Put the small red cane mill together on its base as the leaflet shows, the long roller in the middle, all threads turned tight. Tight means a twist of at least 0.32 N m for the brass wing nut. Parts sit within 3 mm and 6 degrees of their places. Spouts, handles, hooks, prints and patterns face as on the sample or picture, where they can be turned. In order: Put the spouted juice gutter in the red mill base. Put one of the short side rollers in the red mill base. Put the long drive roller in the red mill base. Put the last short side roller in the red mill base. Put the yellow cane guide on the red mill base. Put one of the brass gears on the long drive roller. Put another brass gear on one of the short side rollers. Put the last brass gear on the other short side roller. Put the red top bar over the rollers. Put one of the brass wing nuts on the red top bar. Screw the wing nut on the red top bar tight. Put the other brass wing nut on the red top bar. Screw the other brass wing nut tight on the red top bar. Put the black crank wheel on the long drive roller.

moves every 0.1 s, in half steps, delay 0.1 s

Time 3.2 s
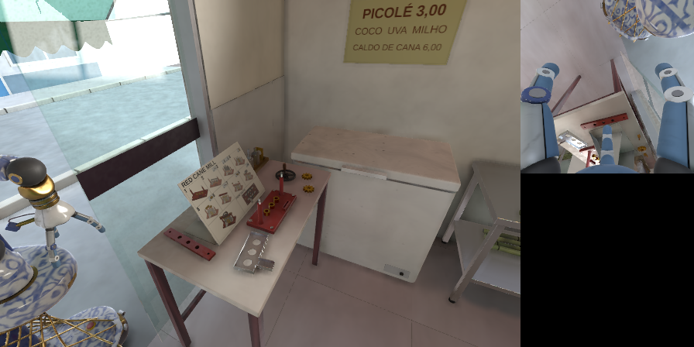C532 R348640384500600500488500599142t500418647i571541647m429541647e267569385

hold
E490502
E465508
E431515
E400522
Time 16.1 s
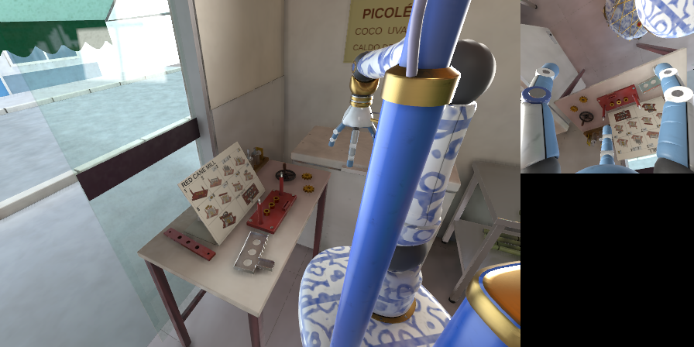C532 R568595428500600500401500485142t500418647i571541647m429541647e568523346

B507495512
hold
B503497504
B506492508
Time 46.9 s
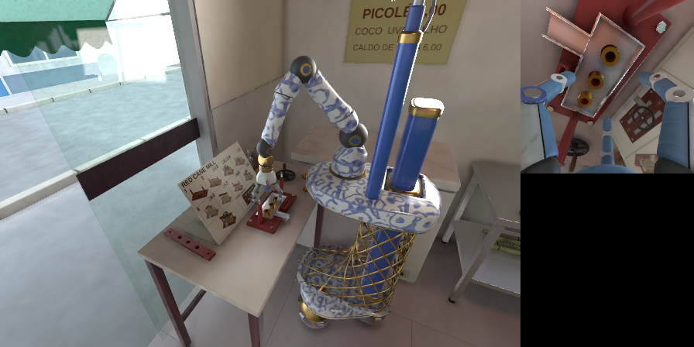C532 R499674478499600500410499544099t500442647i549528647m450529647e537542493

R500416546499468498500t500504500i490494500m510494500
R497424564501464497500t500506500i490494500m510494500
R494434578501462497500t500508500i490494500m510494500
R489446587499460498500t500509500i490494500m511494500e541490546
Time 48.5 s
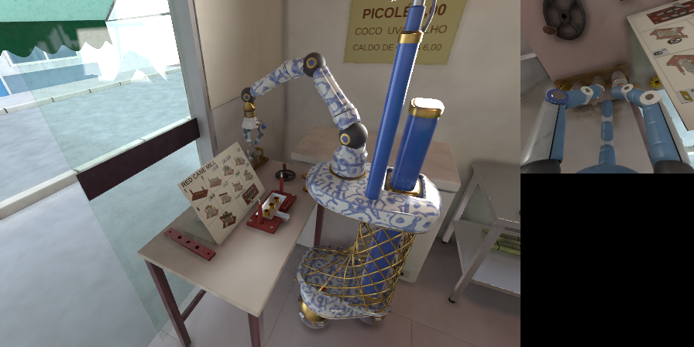C532 R481641550501600499405501469020t500479645i515508644m485508644e553544528

R450520536
R456530510i501501501
R463536490
R472536475e477522503
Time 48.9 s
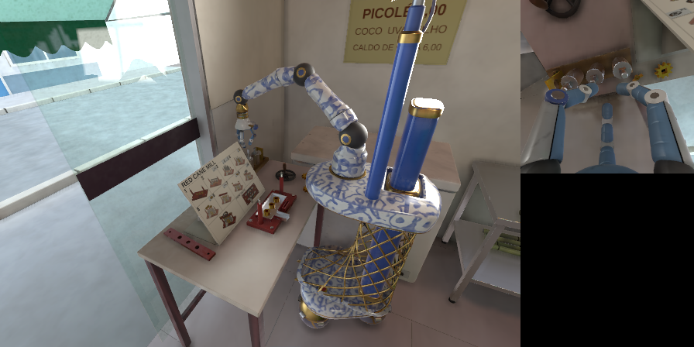C532 R471646557501600500405501469031t500476647i521512646m480512646e544554534

R480536467
R488530471
R492522477
R496516486
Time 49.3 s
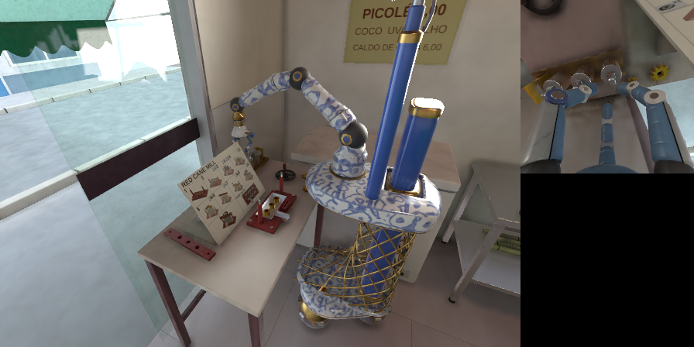C532 R467653551501600500405501469032t500476647i521512647m480512646e540558533

R497512493
R498508496
hold
hold
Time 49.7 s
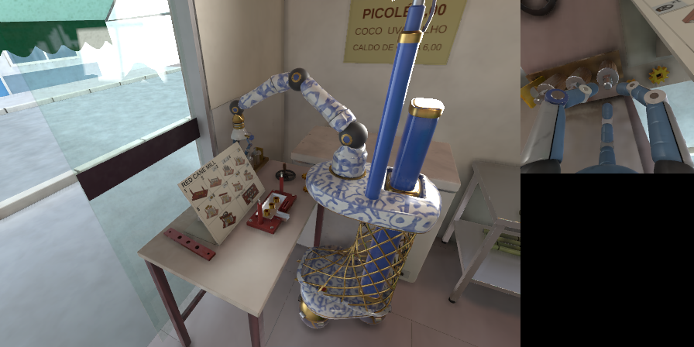C532 R466655549501600500405501469032t500476647i521512647m480512646e539559533

hold
hold
R500508500
R500518500498500501500
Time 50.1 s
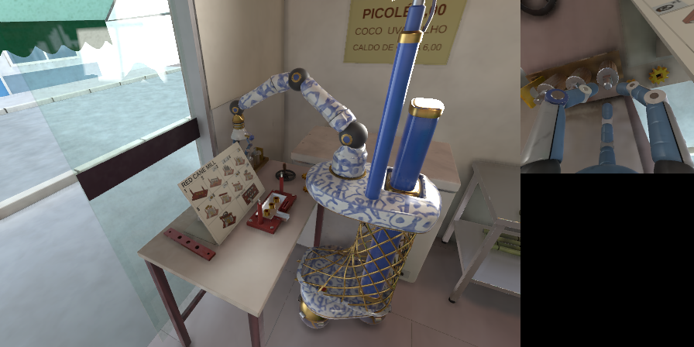C532 R466655549500600500405500469032t500476647i521512647m480512646e539559533

R497528499
R497532499
R500528500
R500524500
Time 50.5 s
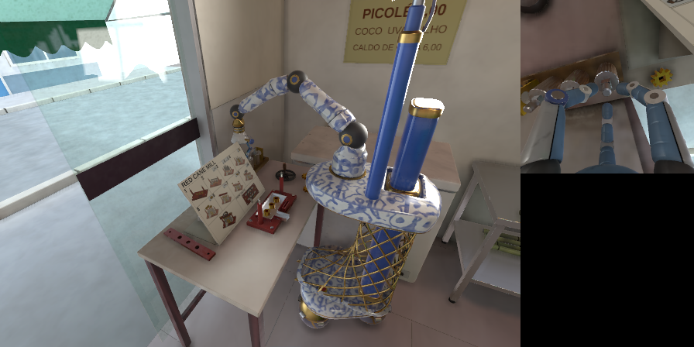C532 R466662549500600499405500469032t500476647i521512647m480512646e537561534

R500516500501502502500
R500512500
R501506502500500500500
hold
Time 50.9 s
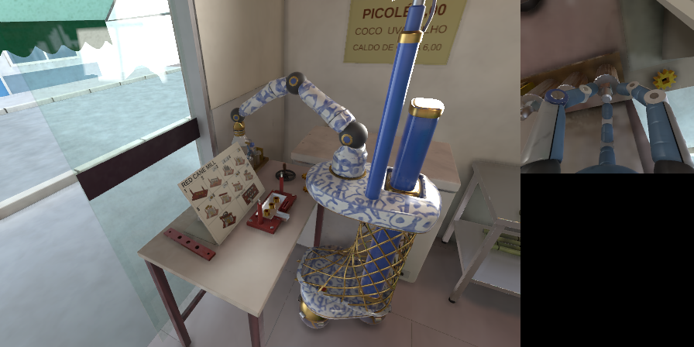C532 R466665549500600500405500470032t500476647i521512647m480512646e537563534

hold
hold
hold
Rt500505500i496498500m504498500
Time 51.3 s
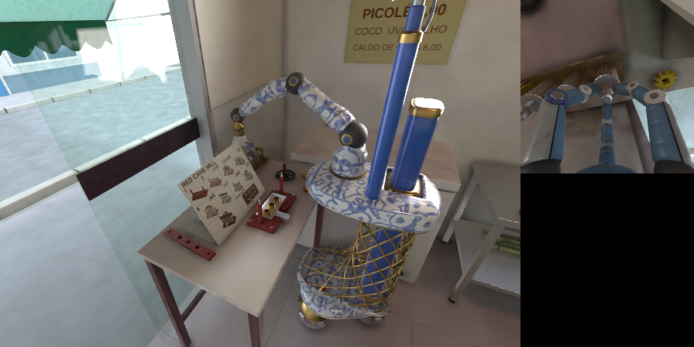C532 R466665549500600499405500470032t500476647i521512647m480512646e536563535

hold
Rt500505500i496497500m504498500
Rt500505500i496497500m504498500
Rt500505500i496497500m504498500
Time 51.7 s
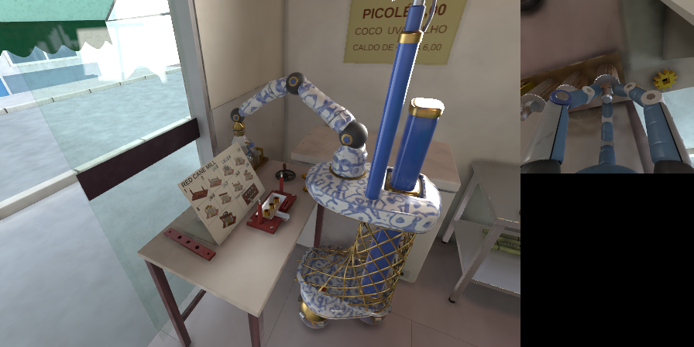C532 R466665549500600499405500470022t500481647i517510647m483510646e536563535

Rt500505500i495498500m504498500
Rt500505500i495498500m504498500
Rt500499500i495498500m504498500
Rt500502499i498499499m501499499
